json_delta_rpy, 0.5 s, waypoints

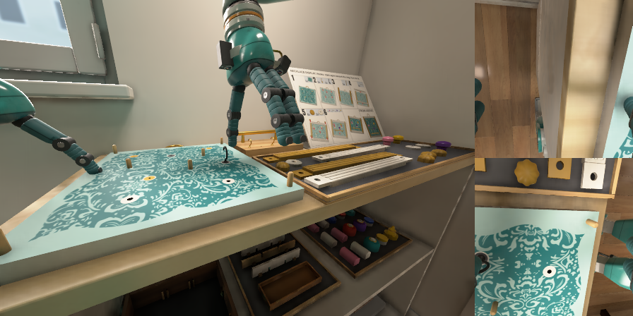R 396 -159 881, -22 -3 -98, -97 -12 22, 126, tips 0 -77 144, 12 74 146, -12 74 147. L 504 167 818, 2 -16 -99, 2 -99 16, 126, tips 0 75 145, 12 -74 147, -12 -74 147. Base. Head -23 17. Camera 176 -36 923, 88 -37 -29, -39 -92 0

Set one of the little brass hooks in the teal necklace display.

{"right": {"position": {"x": 8.3, "y": -1.7, "z": 8.0}, "rotation": {"roll": -0.5, "pitch": 0.1, "yaw": 0.1}, "thumb": {"thumb_x": 0.0, "thumb_y": 1.0, "thumb_z": 0.2}, "index": {"index_x": 0.0, "index_y": -0.1, "index_z": 0.1}, "middle": {"middle_x": 0.0, "middle_y": -0.1, "middle_z": 0.1}}, "left": {"position": {"x": -0.7, "y": 2.1, "z": -14.0}, "rotation": {"roll": 4.1, "pitch": 0.9, "yaw": 0.3}, "grip": 0.93, "thumb": {"thumb_x": 0.0, "thumb_y": -14.6, "thumb_z": 4.9}}, "base": {"forward": -0.1, "left": 0.1, "turn_left": 0.0}, "head": {"pan": 0.1, "tilt": 0.0}}
